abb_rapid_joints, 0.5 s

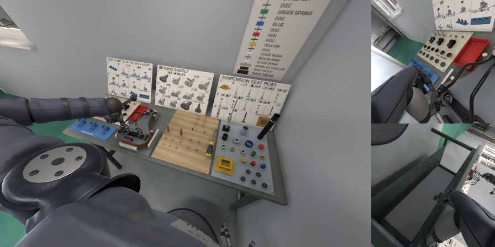R joints -50 12 -5 100 125 -31 135, 229 -164 703, 95 -2 -30, -5 98 -22, 96, tips 15 -12 123, 21 106 124, 4 106 125, -13 107 122, -28 104 102. L joints 70 103 -98 118 42 -74 112, 319 592 922, 0 0 -100, -15 -99 0, 1, tips 18 -34 106, 18 -56 108, 6 -44 70, -10 -40 62, -21 -39 56. Torso joints 736. Head 32 49. Camera 116 41 1445, 56 35 -75, 52 -85 0
T_ROB_R: MoveAbsJ [-50.3,12.2,-5.2,100.3,125.1,-30.7,135.0], vmax, fine, tool0;
T_ROB_R: g_MoveTo 96.0;
T_ROB_R: Set_thumb [15.0,-12.1,123.1];
T_ROB_R: Set_index [21.1,105.7,124.2];
T_ROB_R: Set_middle [4.0,106.3,125.3];
T_ROB_R: Set_ring [-12.5,106.7,121.6];
T_ROB_R: Set_little [-28.1,104.4,102.2];
T_ROB_L: MoveAbsJ [70.4,103.3,-97.6,118.1,42.3,-74.2,111.9], vmax, fine, tool0;
T_ROB_L: g_MoveTo 0.6;
T_ROB_L: Set_thumb [17.8,-34.4,106.2];
T_ROB_L: Set_index [18.5,-56.0,108.3];
T_ROB_L: Set_middle [6.2,-44.0,69.9];
T_ROB_L: Set_ring [-9.8,-40.3,62.1];
T_ROB_L: Set_little [-20.6,-39.2,56.2];
Set_torso [736.5];
Set_head [31.6,48.7];

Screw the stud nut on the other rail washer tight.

T_ROB_R: MoveAbsJ [-50.0,12.0,-5.1,99.6,125.2,-31.0,134.7], vmax, fine, tool0;
T_ROB_R: Set_thumb [14.9,-12.0,123.1];
T_ROB_R: Set_ring [-12.6,106.7,121.6];
T_ROB_L: MoveAbsJ [62.0,113.7,-96.7,113.9,47.8,-28.4,60.4], vmax, fine, tool0;
T_ROB_L: g_MoveTo 0.0;
T_ROB_L: Set_thumb [18.4,-41.8,102.3];
T_ROB_L: Set_index [19.8,-48.2,103.6];
T_ROB_L: Set_middle [6.2,-44.1,65.5];
T_ROB_L: Set_ring [-9.7,-40.7,57.9];
T_ROB_L: Set_little [-20.8,-39.7,53.2];
Set_torso [739.2];
